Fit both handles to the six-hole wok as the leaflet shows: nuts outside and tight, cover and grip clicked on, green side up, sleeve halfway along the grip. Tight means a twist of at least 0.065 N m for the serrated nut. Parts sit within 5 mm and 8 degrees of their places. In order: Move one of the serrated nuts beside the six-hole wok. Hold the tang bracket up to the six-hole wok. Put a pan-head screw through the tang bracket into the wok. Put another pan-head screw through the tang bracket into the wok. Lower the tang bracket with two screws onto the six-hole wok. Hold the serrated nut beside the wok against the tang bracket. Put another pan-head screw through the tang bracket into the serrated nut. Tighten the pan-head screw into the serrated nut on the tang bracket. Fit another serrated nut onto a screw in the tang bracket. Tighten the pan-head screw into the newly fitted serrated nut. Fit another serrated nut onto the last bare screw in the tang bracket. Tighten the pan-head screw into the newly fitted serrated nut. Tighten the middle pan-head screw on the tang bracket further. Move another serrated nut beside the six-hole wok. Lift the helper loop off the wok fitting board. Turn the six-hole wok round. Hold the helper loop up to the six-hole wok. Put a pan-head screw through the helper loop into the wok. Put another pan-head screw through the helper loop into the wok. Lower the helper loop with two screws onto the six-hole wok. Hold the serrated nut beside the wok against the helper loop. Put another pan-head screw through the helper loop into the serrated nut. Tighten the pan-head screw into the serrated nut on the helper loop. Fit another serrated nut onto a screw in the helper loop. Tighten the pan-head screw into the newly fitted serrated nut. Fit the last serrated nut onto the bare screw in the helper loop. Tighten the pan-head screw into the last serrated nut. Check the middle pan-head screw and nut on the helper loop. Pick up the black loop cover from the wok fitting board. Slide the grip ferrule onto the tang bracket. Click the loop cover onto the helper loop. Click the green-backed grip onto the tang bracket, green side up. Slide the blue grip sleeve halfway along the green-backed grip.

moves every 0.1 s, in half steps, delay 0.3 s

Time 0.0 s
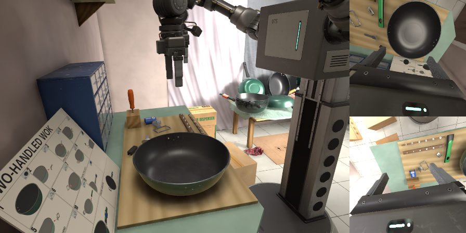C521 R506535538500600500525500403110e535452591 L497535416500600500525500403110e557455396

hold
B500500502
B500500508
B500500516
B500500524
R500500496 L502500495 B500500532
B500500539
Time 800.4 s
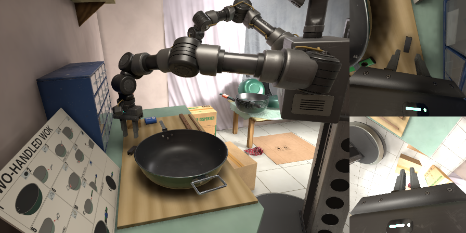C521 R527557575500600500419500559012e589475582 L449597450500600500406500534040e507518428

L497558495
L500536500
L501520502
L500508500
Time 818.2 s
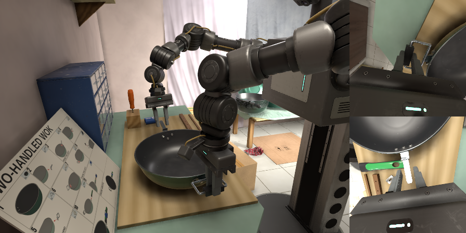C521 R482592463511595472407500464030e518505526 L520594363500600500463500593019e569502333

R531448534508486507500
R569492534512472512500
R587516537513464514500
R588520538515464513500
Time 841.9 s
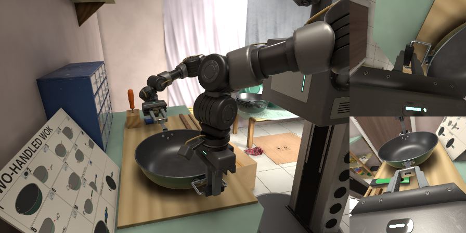C521 R480589468534529411407500464038e521544555 L520594363500600500464500593019e569502333

R501500497
R504500494
R505502491
R505502491
R504502489
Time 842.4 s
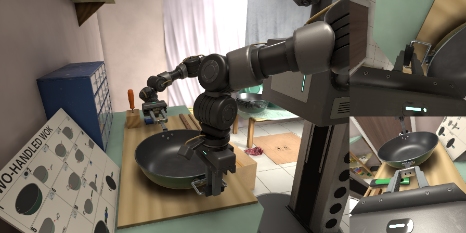C521 R480589468535529411407500464038e521544554 L520595363500600500464500593019e569502333

R504502489
R506502489
R506502489
R504502489
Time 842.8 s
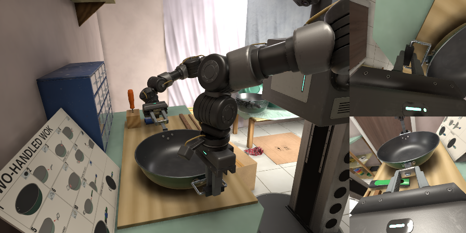C521 R481590466535529411407500464038e521545554 L520595363500600500464500593019e569502333

R504502489
R504502489
R506502489
R507502490
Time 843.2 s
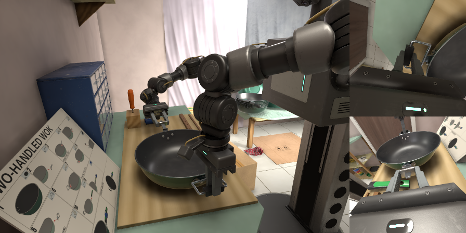C521 R482590463535529411407500464038e520546553 L520595363500600500464500593019e569502333

R505502491
R504502489
R504502489
R506502489
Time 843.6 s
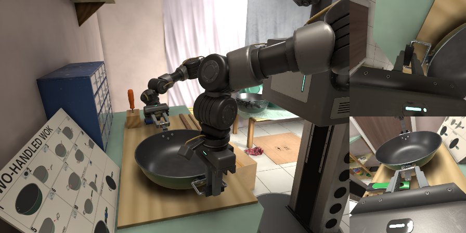C521 R483591462535529411407500464038e520546553 L520595363500600500464500593019e569502333

R506502489
R506502489
R504502489
R504502489
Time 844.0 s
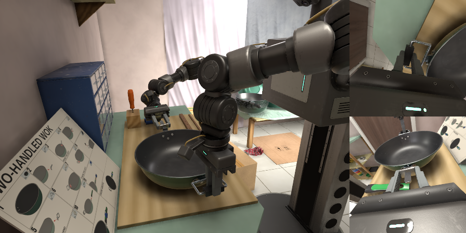C521 R483592459534529411407500464038e520547552 L520595363500600500464500593019e569502333

R504502489
R505502491
hold
hold
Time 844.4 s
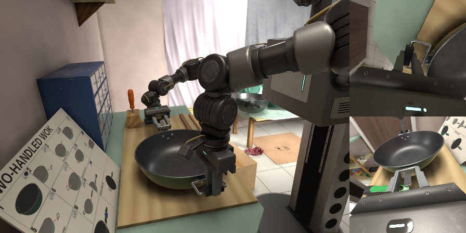C521 R484592457535529411407500464038e520548551 L520595363500600500464500593019e569502333

hold
hold
R501500497
hold
hold
R501500497500500500512
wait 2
R502500499
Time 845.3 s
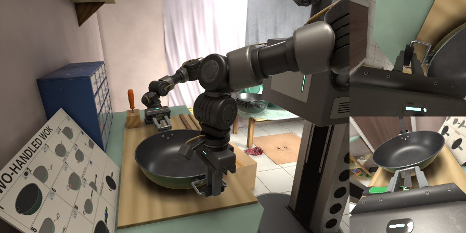C521 R484593456534529411407500464038e520548550 L520595363500600500464500593019e569502333

R495494518
R483486545
R472478568 L504500498
R470476573 L506500495500498500500
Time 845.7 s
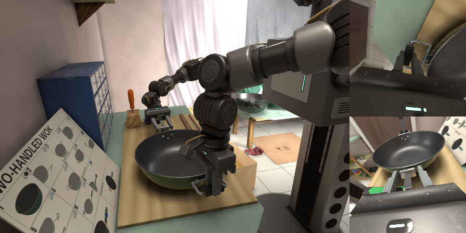C521 R485593456535529411407500464050e520548550 L520595363500600500464500593019e569502333

R477480559 L515500491500496500500
R489488529 L521500484500494500500
L525500482500492500500
L524500480500492500500
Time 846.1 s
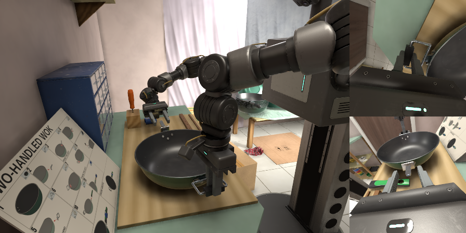C521 R480589468534529411407500464050e521544555 L521595363500600500463500593019e570502333

L521500484500492500500
L518500487
L514500491500496500500
R500500500
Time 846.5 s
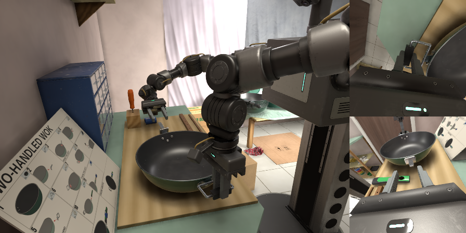C521 R479588471535529411407500464050e521543556 L525595360500600500458500591019e573503329

hold
hold
hold
hold
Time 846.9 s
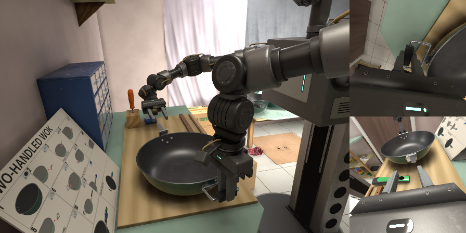C521 R479588471535529411407500464050e521543556 L528595358500600500455500589019e576503327

hold
R502500499502500499503
R510504498512504492500
R518506496525508486500
R522506496532512483500
R522506494534512482503
R522508494532512483500
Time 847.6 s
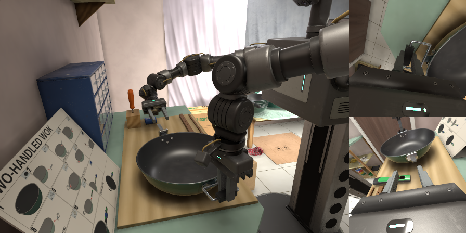C521 R480588471534532412406505466050e521542556 L528595358500600500455500590019e576503327

R522508494533514485500
R522508496533516485500
R522506496533516485500
R522508496531518486500
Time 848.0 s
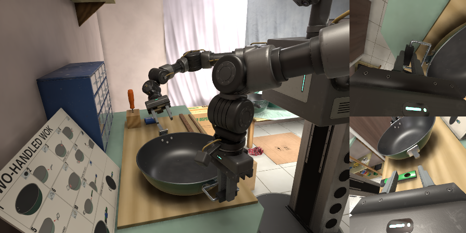C521 R484590470532546417405521475053e521537558 L528595358500600500455500589019e576503327

R522506496531518486500
R521506497531520486500
R521506497530520488500
R522508496530522488500
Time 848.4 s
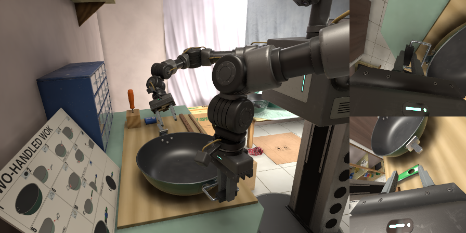C521 R488591469528560425407535493053e521533559 L528595358500600500455500590019e576503327

R522506496530522488500
R522506496529522491500
R521506497529522491500
R521506497529524491500
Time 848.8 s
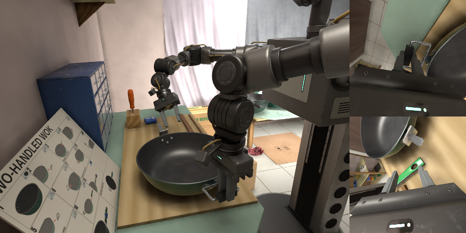C521 R493593469524574437412544518053e521530558 L528595358500600500455500590019e576503327

R521506497528526494500
R522504496526526495500
R521504497529526495500
R522506499527528496500
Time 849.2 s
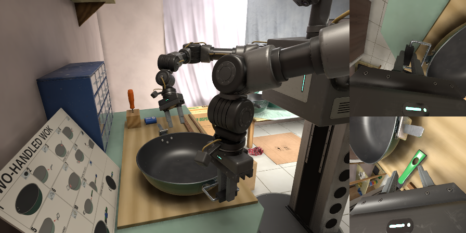C521 R497595468520584449420544541053e520526554 L528595358500600500455500590019e576503327

R522506499527528496500
R522504499525528497500
R521504497526528499500
R522506496525528502500
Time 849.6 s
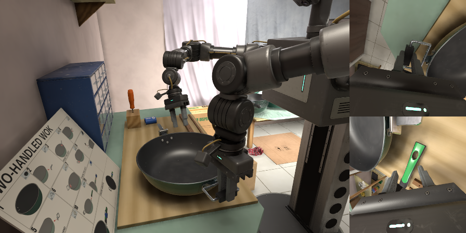C521 R502596467514592463432536564053e518523549 L528595358500600501455499590019e576503327

R521504497525530502500e497464451
R522504499525530502500e500454447
R522502499524530504500e503452444
R522504499522530505500e504458443
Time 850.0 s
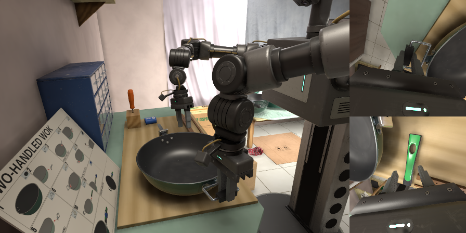C521 R506597467508597477447524581053e517520542 L528595358500600500455500590019e576503327

R519502498522530505500e505460440
R516500497518524505500e507466448
R513500499513518505500e507474462
hold
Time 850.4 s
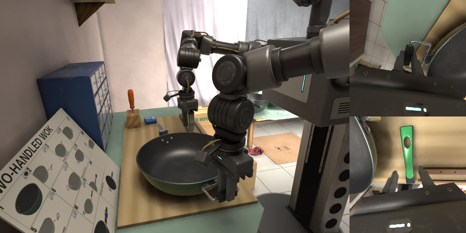C521 R510598467503600492465508593053e517511531 L528595358500600500455500590019e576503327

R503500501
hold
hold
hold
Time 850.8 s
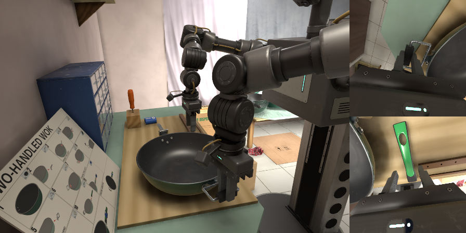C521 R512598466500600500476500597053e518506523 L528595358500600500455500590019e576503327

R500500500500500500485
R498500501
R497500503
R497504503
R499520503
R500538500
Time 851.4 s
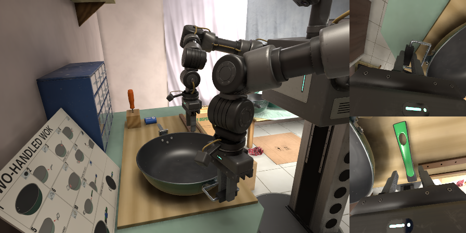C521 R512598466500600500476500597049e518506523 L528595358500600500455500590019e576503327

R500546500
R500544500
R500538500
R502534499
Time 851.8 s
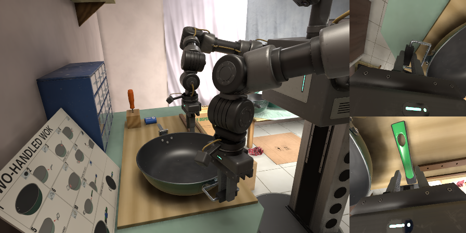C521 R512602467500600500476500597038e517509523 L528595358500600500455500589019e576503327

R500528500
R500524500
R500518500
R500512500
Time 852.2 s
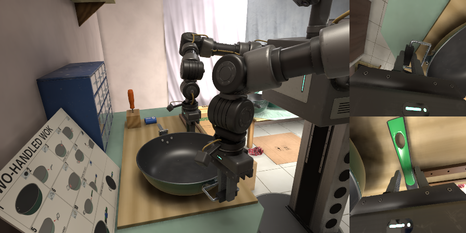C521 R512610467500600500476500597038e516515522 L528595358500600500455500590019e576503327

R500506500
hold
hold
hold
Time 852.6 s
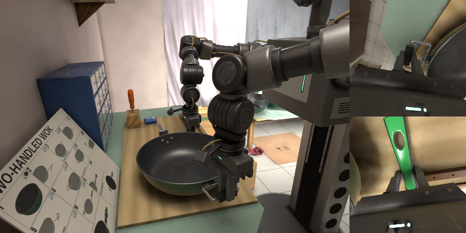C521 R512614467500600500475500597038e516518521 L528595358500600500455500590019e576503327

R500498500500500500462
hold
hold
hold
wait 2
